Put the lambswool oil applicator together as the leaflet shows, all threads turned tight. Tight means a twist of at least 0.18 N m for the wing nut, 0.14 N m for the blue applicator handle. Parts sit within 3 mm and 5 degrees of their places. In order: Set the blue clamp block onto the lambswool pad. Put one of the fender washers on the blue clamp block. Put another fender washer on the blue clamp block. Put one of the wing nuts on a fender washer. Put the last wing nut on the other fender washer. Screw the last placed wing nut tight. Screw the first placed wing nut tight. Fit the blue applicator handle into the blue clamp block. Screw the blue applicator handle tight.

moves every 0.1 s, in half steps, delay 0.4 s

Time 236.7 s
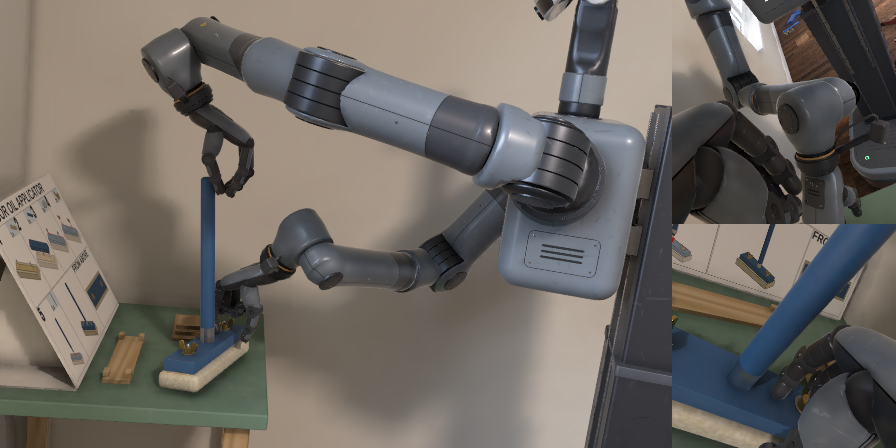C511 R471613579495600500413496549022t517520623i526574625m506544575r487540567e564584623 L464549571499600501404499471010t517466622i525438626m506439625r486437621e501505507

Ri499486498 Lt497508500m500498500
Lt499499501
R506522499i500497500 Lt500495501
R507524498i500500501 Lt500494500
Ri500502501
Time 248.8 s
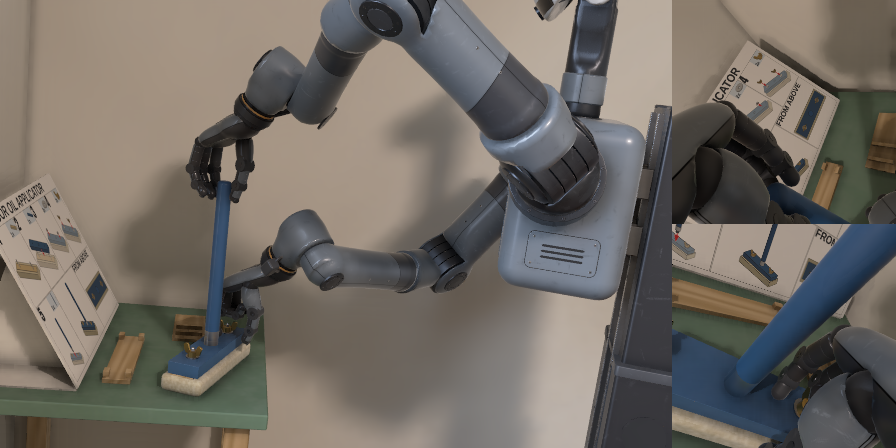C511 R472614578496600500413497548022t517520623i526573625m506544575r487540567e564584623 L463550572500600500585500448021t517477624i525439625m506440625r486438621e518475479

L497502500500514497500t501485497i499507497m500505497r501507500
L497504500500516500500t502476494i499511495m500508497
L496502502500514500500t502476493i499512494m500508496
Lt502476493i499513494m500509496r500502500
L494502501t502474492i499515494m500510496
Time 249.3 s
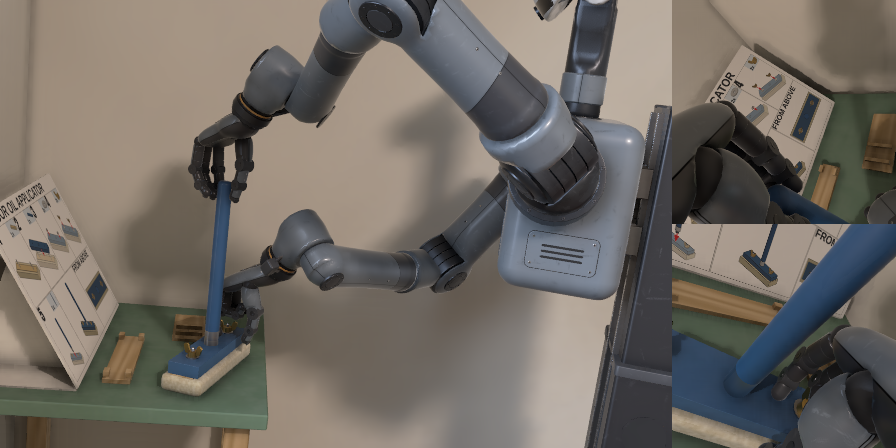C511 R472614578496600500413497548022t517520623i526573625m506544575r487540567e564584623 L463550572500600500581500442017t517476624i524444626m506442625r487446621e518476479

Lt502471490i499516493m500511495
Lt502468488i499518492m500512495
L494502501500512500500t502469489
L496502502500530500500
L496502502501542498500
L496502502501546498500
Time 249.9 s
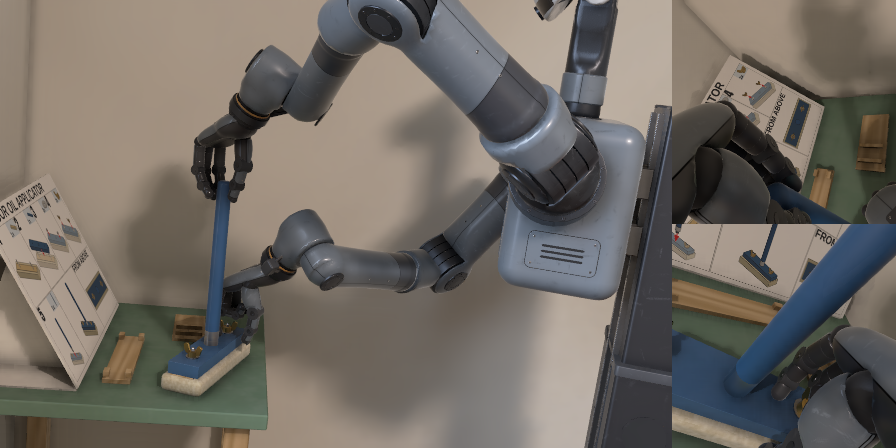C511 R472614578496600500413497548022t517520623i526573625m506544575r487540567e564584623 L463550572500600500578500437014t518474624i524444625m506442625r487450621e518476478

L495502503501548498500
L495502503500548500500
L495502503500548500500t497470489m500510495e483530496
L495502503501550498500
L495502503501550498500t494470489
